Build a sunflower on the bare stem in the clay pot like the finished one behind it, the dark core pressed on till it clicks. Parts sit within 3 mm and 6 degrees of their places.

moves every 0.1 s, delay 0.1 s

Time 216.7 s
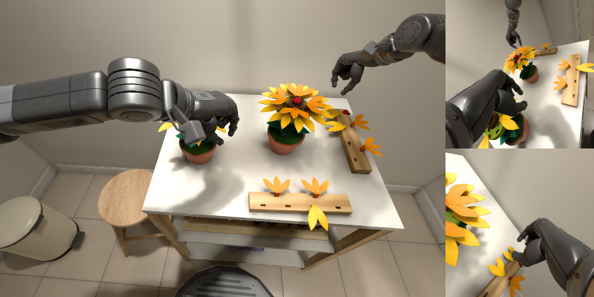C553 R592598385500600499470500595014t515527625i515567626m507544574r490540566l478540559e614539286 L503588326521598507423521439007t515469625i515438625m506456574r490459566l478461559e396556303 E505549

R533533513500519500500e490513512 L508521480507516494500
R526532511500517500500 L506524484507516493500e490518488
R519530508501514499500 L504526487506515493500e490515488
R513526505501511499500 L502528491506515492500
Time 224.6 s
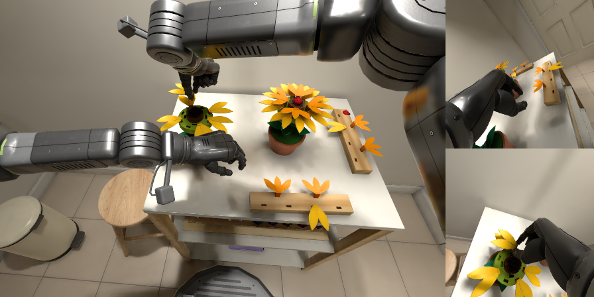C553 R481584361487599506539500592002t515534624i516559626m507544572r490540564l479540558e551523305 L508606317541591511413542476007t515469625i515438625m506456574r490459566l478461559e391568295 E505549

R488507489e490519505
R493508493500501500500e494517504
R497507496e495514503
R499505497
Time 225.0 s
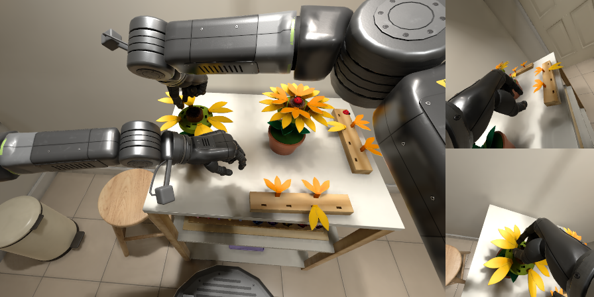C553 R475587356487599506541500591002t515534624i516559626m507544572r490540564l479540558e547530307 L508605317541591511413542476007t515469625i515438625m506456574r490459566l478461559e391568295 E505549

hold
hold
hold
hold
hold
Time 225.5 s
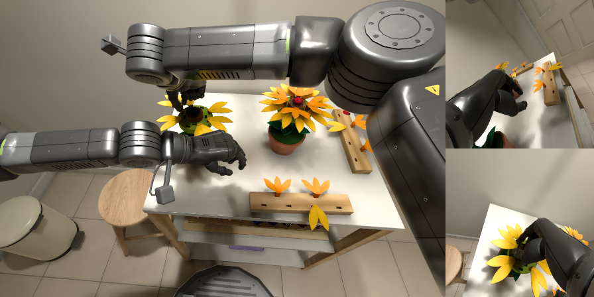C553 R475589356487599506541500591002t515534624i516559626m507544572r490540564l479540558e547532308 L508605317541591511413542476007t515469625i515438625m506456574r490459566l478461559e390568295 E505549

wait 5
R503499499
hold
hold
hold
hold
R501498499
hold
hold
hold
R501499499
hold
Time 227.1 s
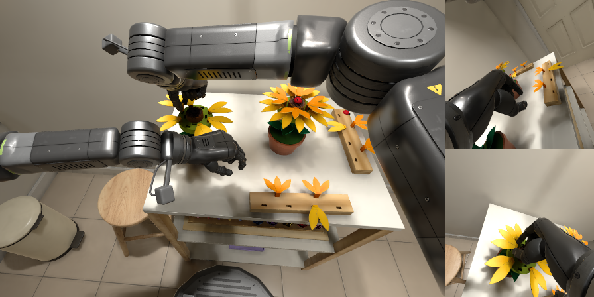C553 R475588356487599507541500591002t515534624i516559626m507544572r490540564l479540558e548532308 L508605317541591511413542476007t515469625i515438625m506456574r490459566l478461559e390568295 E505549

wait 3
R500501498502500500500
R500503498504501500500e500507501
R500504498e499510502
R501502499e501511502
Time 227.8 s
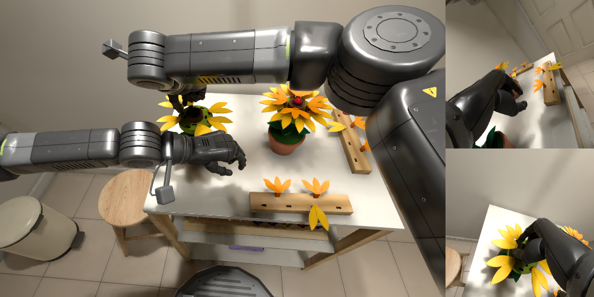C553 R475590356487599510542497591002t515534624i516559626m507544572r490540564l479540558e547534308 L508606317541591511413542476007t515469625i515438625m506456574r490459566l478461559e390569295 E505549

R501502499e501511502
R501502500e499511502
R501503499e499512502
R501503498e501510501
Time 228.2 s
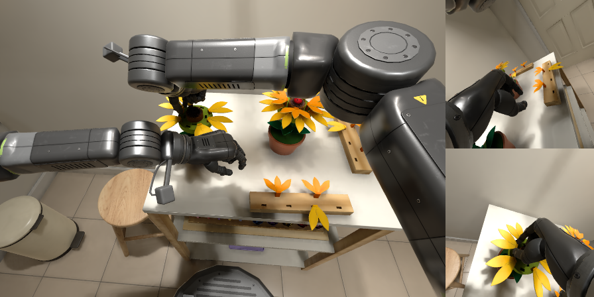C553 R475591356487599510542497591002t515534624i516559626m507544572r490540564l479540558e548538309 L508605317541591511413542476007t515469625i515438625m506456574r490459566l478461559e390568295 E505549

R501502498e501510501
R501501499t501502500e500509501
Rt500501500i500499500
Rt500499500i500501500
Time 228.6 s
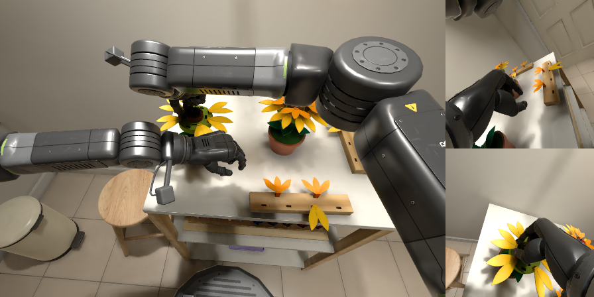C553 R475592356487599510542497591002t515534624i516559626m507544572r490540564l479540558e548542309 L508606317541591511413542476007t515469625i515438625m506456574r490459566l478461559e390568295 E505549

Rt500498500i500502500
Rt500498500i500502500
Rt500498500i500502500
Ri499502500m500500501r500500501l500500501
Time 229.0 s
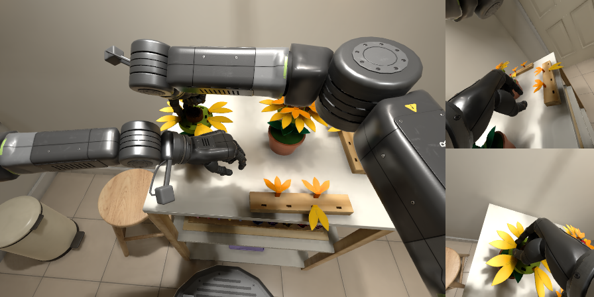C553 R475592356487599510542496591005t515532625i516561626m507544572r490540564l479540558e548542309 L508605317541591511413542476007t515469625i515438625m506456574r490459566l478461559e390568295 E505549

hold
Ri500501500m500500502r500500501
Rr500500501
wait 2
R501496499 L515502496500502503500t500504500i499495500
R501492499 L530505493499505506500
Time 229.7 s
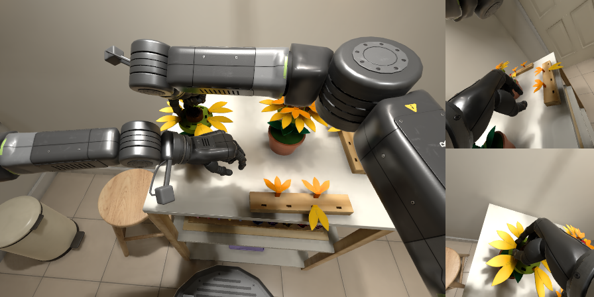C553 R475592356487599510542496591007t515531624i516562626m507544574r490540566l479539559e548542309 L508606317541591511412542476007t515469625i515438625m506456574r490459566l478461559e391568295 E505549

R501489499 L545507490498507509500i500496500
R503487499 L552509489498508511500
R510484501500496500500 L557511487498508513500e568496537
R520481504500491499500 L558512486498508513500e572492531
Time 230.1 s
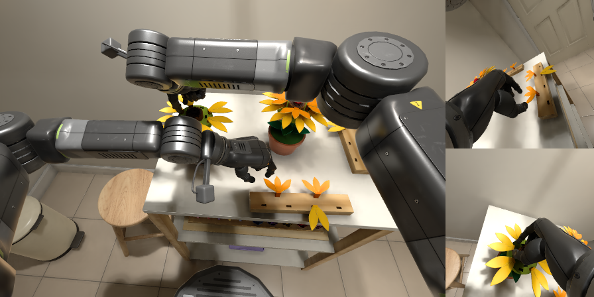C553 R475588356487599510542496591007t515531624i516562626m507544574r490540566l479539559e548541309 L526609313529596505406529484013t515473625i515433625m506456574r490459566l478461559e408570307 E505549

R533481507499487498500 L557512486499508512500e572491523
R543482510498484498500 L555513487500509512500
R550485512498482498500 L549513488500508511500
R551487513499482498500 L541512490500506509500
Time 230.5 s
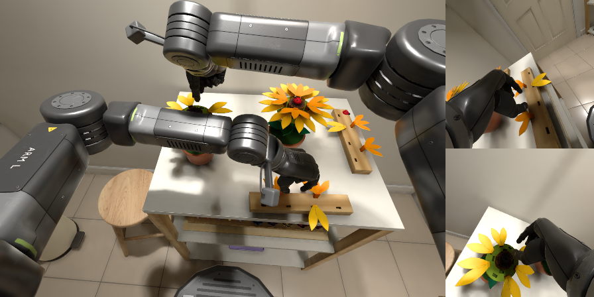C553 R489581359488599506524497597007t515531624i516562626m507544574r490540566l479539559e562537309 L548615308512599501401512496013t515473625i515433625m506456574r490459566l478461559e437567317 E505549

R551489513500482497500e554500488 L531511492500505507500
R550490512500482497500e549500486 L523510493500504505500
R550491512499482497500e545500484 L515509495500503503500
R550492513499482497500 L510508497501502502500e515508496
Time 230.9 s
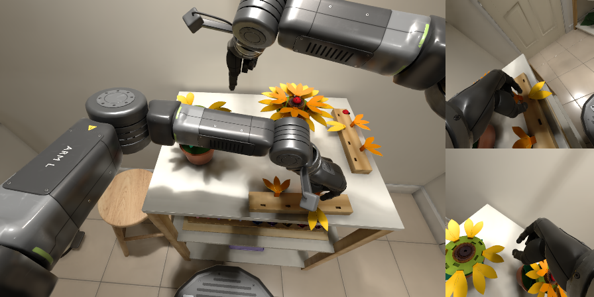C553 R510577365491600502498497600007t515531624i516562626m507544574r490540566l479539559e583537304 L559620304502600500400502502013t515473625i515433625m506456574r490459566l478461559e455566317 E505549

R550493513500482497500 L505504499501501501500
R550495513500482497500
R550496513500482497500 L499499499500500500500
R550496513501482497500
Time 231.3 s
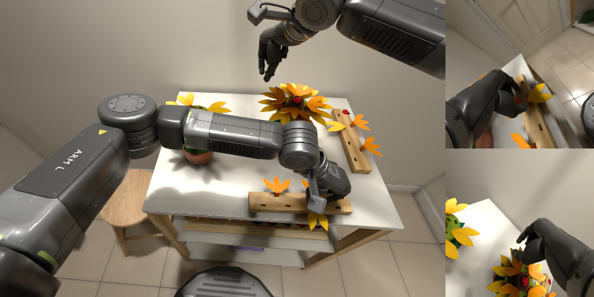C553 R530575370494600500473499596007t515531624i516562626m507544574r490540566l479539559e598539298 L561622304500600500400500504013t515473625i515433625m506456574r490459566l478461559e459568316 E505549

R550498512501482497500
R549499512501482497500
R543503511501484497500
R535506508501487497500e506506496
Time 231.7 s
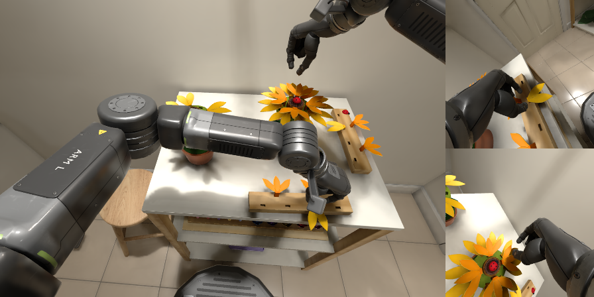C553 R551575376498600500450499587007t515531624i516562626m507544574r490540566l479539559e607543292 L561622304500600500400500504013t515473625i515433625m506456574r490459566l478461559e459568316 E505549

R520504504501492498500e503502498
R507501501
hold
hold
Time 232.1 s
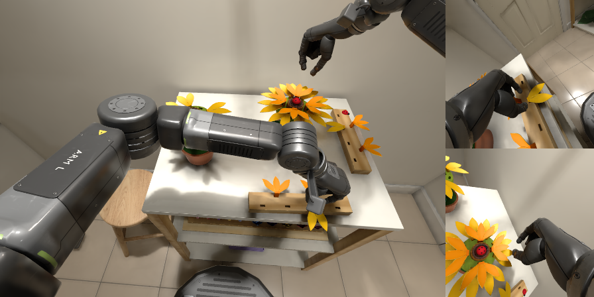C553 R559577378500600500442499582007t515531624i516562626m507544574r490540566l479539559e608545291 L561623304500600500400500504013t515473625i515433625m506456574r490459566l478461559e459568316 E505549

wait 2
R498498499
R497498499
R496498499
hold
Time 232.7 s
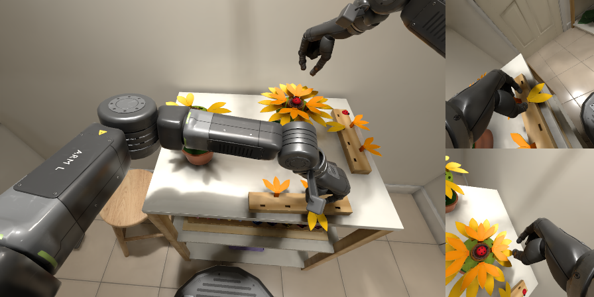C553 R558577378500600500442499582007t515531624i516562626m507544574r490540566l479539559e608545291 L561623304500600500400500504013t515473625i515433625m506456574r490459566l478461559e459568316 E505549

hold
hold
L499506499
L499512498500501500500
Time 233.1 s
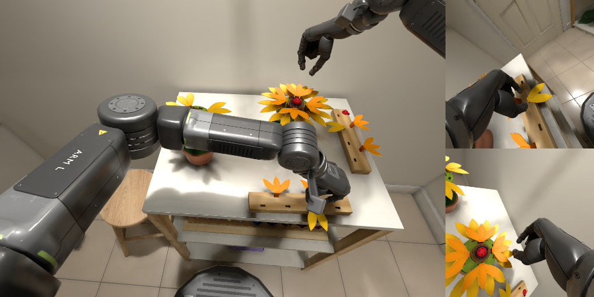C553 R558577378500600500442499582007t515531624i516562626m507544574r490540566l479539559e608545291 L561623304500600500400500504013t515473625i515433625m506456574r490459566l478461559e459568316 E505549

L498515498e500514497
L499512499e500515496
L499508499e500511497
L499502499
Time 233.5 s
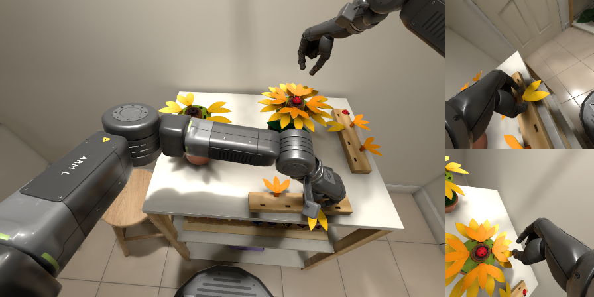C553 R558577378500600500442500582007t515531624i516562626m507544574r490540566l479539559e608545291 L561628304500600500400500505013t515473625i515433625m506456574r490459566l478461559e459572315 E505549

hold
Lt500495500i499503500
Lt500493500i500505500
Li500505500
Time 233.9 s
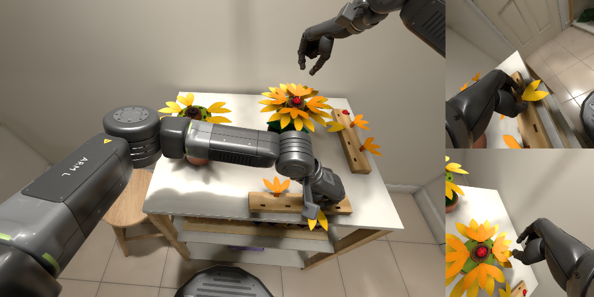C553 R558577378500600500442499582007t515531624i516562626m507544574r490540566l479539559e608545291 L561629304500600500400500505010t515471625i515435626m506456574r490459566l478461559e459573315 E505549

Lt500494500i501506500
Li500505500
Lt500499499i500501499r500500499
L499500499m500500499l501500499
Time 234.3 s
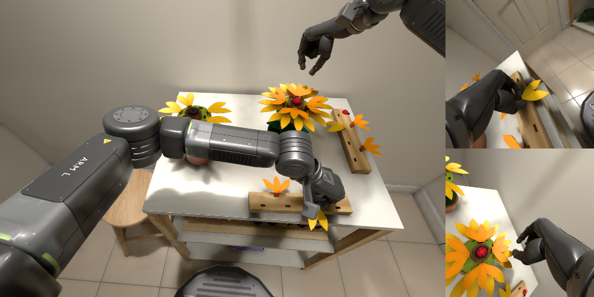C553 R558577378500600500442499582007t515531624i516562626m507544574r490540566l479539559e608545291 L561629304500600500400500505003t515466625i516440626m506456574r490459566l478461559e459573315 E505549

Lr500500498
Lt500497500i500502500m500500498
hold
hold
hold
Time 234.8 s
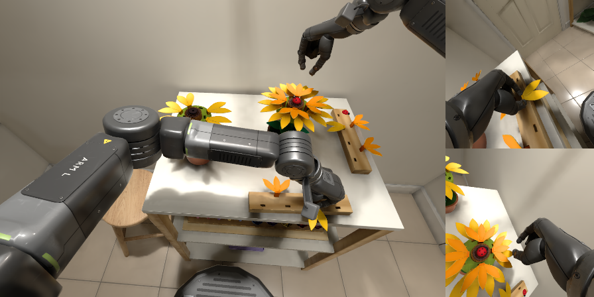C553 R558577378500600500442499582007t515531624i516562626m507544574r490540566l479539559e608545291 L561629304500600500400500505002t515465625i516440625m507456572r490459564l479461558e459574315 E505549

hold
L500498501496500500500
L500497502492500500500
L499494502493500500500
L499491500
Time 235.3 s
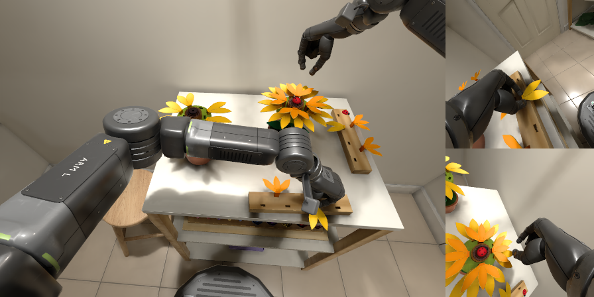C553 R558577378500600500442499582007t515531624i516562626m507544574r490540566l479539559e608545291 L561628304500600495400500505002t515465625i516440625m507456572r490459564l479461558e459574315 E505549

L499486499
L498482499500499500500
L493480503500493500500
L487479508500486499500
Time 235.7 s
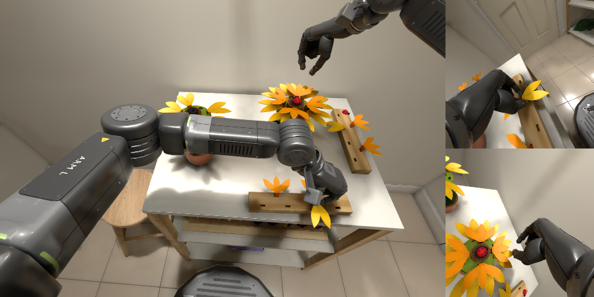C553 R558577378500600500442499582007t515531624i516562626m507544574r490540566l479539559e608545291 L561624304500600492400500504002t515465625i516440625m507456572r490459564l479461558e459572315 E505549

L483479512500481499500
L481479513500480500500
L481480512499480500500
L481480512499480500500e482487504
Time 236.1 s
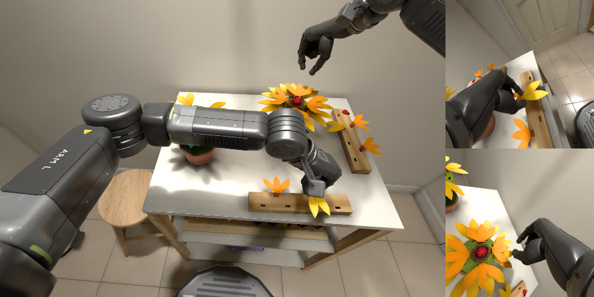C553 R558577378500600500442499582007t515531624i516562626m507544574r490540566l479539559e608545291 L555616309502600492402501481002t515465625i516440625m507456572r490459564l479461558e452568317 E505549

L480481513500480500500
L480481513500480500500
L480481512500480500500
L480482512500481500500
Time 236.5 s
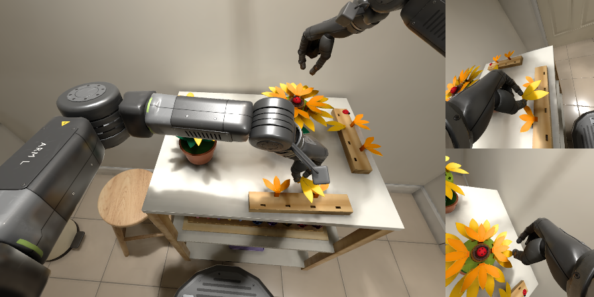C553 R558576378500600500442499582007t515531624i516562626m507544574r490540566l479539559e608545291 L547608314505600492411501454002t515465625i516440625m507456572r490459564l479461558e445563318 E505549

L480481513500481500500
L480482514500480500500
L480482513500480500500
L479482513500480500500
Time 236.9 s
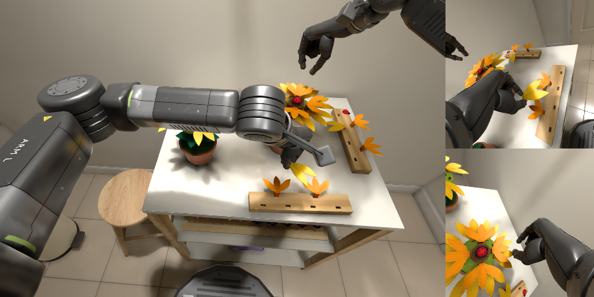C553 R558576378500600500442499582007t515531624i516562626m507544574r490540566l479539559e608545291 L540601320507600494427501432002t515465625i516440625m507456572r490459564l479461558e440560319 E505549

L479482513500480500500
L479483513500480499500
L479484513500480500500e493488500
L479483514500480500500e494487500
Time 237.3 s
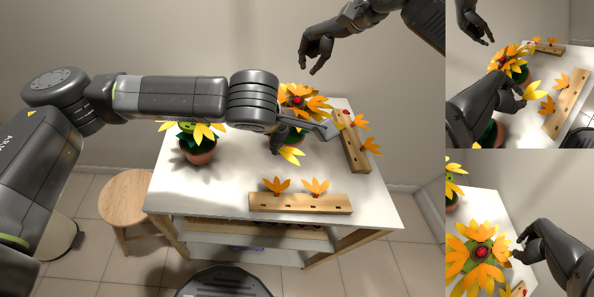C553 R558576378500600500442499582007t515531624i516562626m507544574r490540566l479539559e608545291 L532594326509599496449501414002t515465625i516440625m507456572r490459564l479461558e436556319 E505549

L479483513500481500500e495488500
L479484513500481500500e495490500
L479485513500480500500
L480485513500481500500
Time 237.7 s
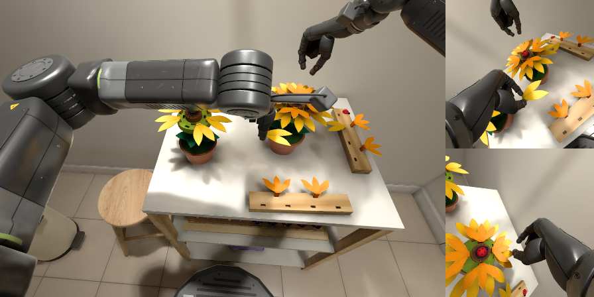C553 R558577378500600500442500582007t515531624i516562626m507544574r490540566l479539559e609545291 L524588332511599498475501403002t515465625i516440625m507456572r490459564l479461558e434552319 E505549

L486490508500488500500
L494496503
hold
hold
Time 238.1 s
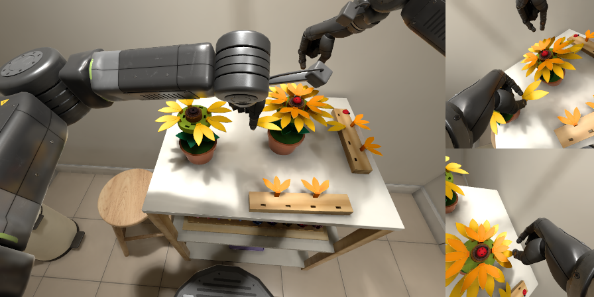C553 R558576378500600500442499582007t515531624i516562626m507544574r490540566l479539559e609545291 L518584335511599500492501400002t515465625i516440625m507456572r490459564l479461558e433549319 E505549

hold
L491494505500492500500
L482488511501484499500
L477485514501480499500e495488499
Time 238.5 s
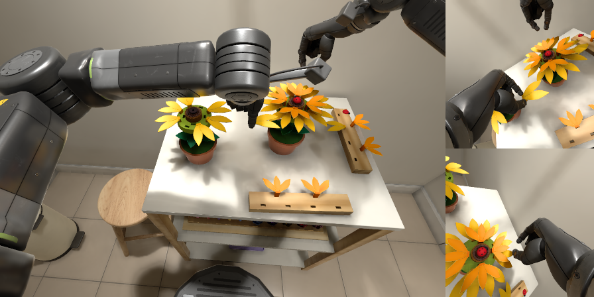C553 R558576377500600500442499582007t515531624i516562626m507544574r490540566l479539559e609545291 L517583337511599501499501400002t515465625i516440625m507456572r490459564l479461558e433549319 E505549

L477487514500480500500e494478498
L477488515500480500500e494469496
L478488515500480500500e493464494
Re499498501 L477489515500480500500e495466493
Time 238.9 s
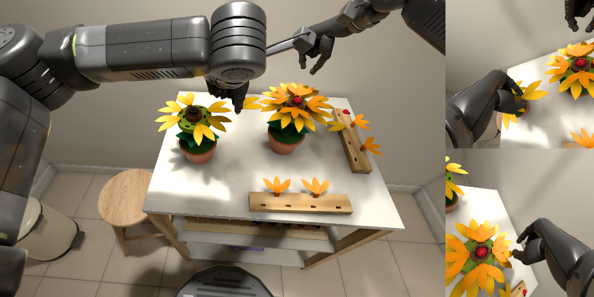C553 R558576378500600500442499582007t515531624i516562626m507544574r490540566l479539559e609545291 L508578344511599505527502404002t515465625i516440625m507456572r490459564l479461558e431541318 E505549

L477490515500480500500e496470493
L476492516501480500500e497471492
L476493516501480500500e497477493
L476498515500480500500e499482494
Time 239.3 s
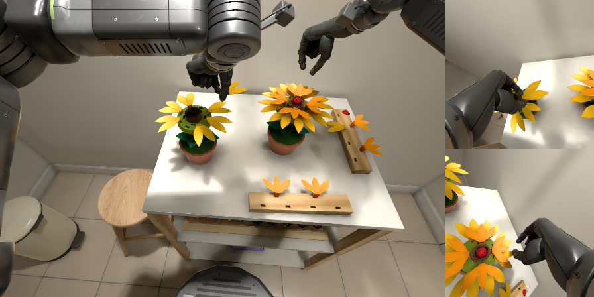C553 R558576378500600500442499582007t515531624i516562626m507544574r490540566l479539559e609544291 L498575351509599508553502415002t515465625i516440625m507456572r490459564l479461558e429528315 E505549

L476501515500480500500e500488496
L478508514501481500500e504489497
L481513513501481500500e506496500
L485518510501481500500e509503503
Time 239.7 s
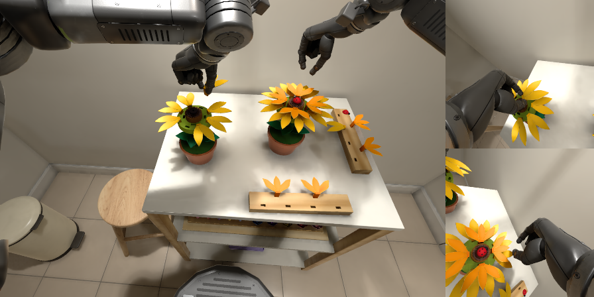C553 R558577378500600500442499582007t515531624i516562626m507544574r490540566l479539559e609544291 L489577357507599511574502433002t515465625i516440625m507456572r490459564l479461558e429522313 E505549

L489521507500482500500e512505504
L493520503500485500500e513502503
L497515501501488500500e512503503
L498512499501491500500e510504503
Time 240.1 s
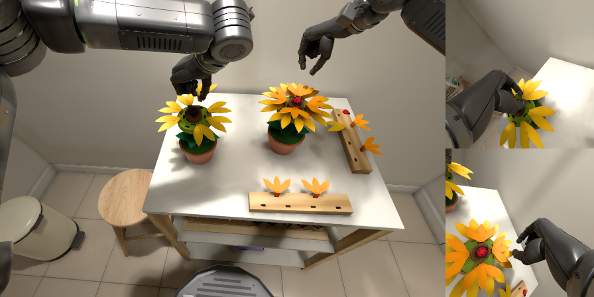C553 R558577378500600500442500582007t515531624i516562626m507544574r490540566l479539559e609544291 L485585360505599513588502452002t515465625i516440625m507456572r490459564l479461558e433523314 E505549

L499510499500493500500
L499505499500496500500
L499502499500498500500
hold
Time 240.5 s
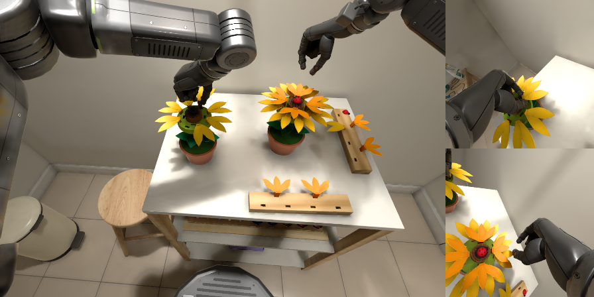C553 R558577378500600500442499582007t515531624i516562626m507544574r490540566l479539559e609544291 L485589360503599514592502460002t515465625i516440625m507456572r490459564l479461558e436524315 E505549

hold
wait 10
L499501498502499501500
L500502497504499501500
L500503497504499501500
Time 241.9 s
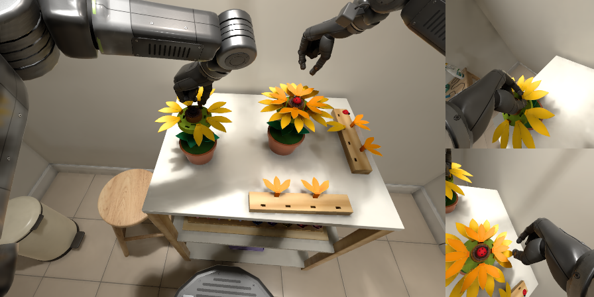C553 R558577378500600500442500582007t515531624i516562626m507544574r490540566l479539559e609544291 L485589360503599514592503461002t515465625i516440625m507456572r490459564l479461558e436525315 E505549

L500503498
L499503499
L499503500
L499503499
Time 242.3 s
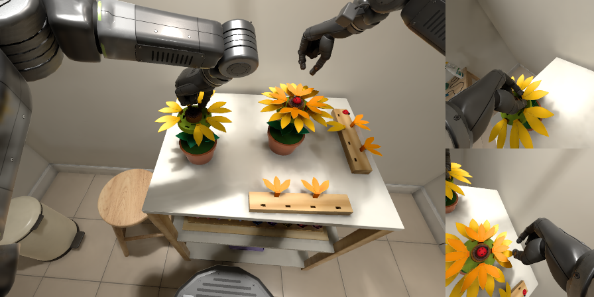C553 R558577378500600500442499582007t515531624i516562626m507544574r490540566l479539559e609544291 L486590360502598518592505462002t515465625i516440625m507456572r490459564l479461558e437525315 E505549

L499503499
L499502499
hold
Lt500499500i500501500
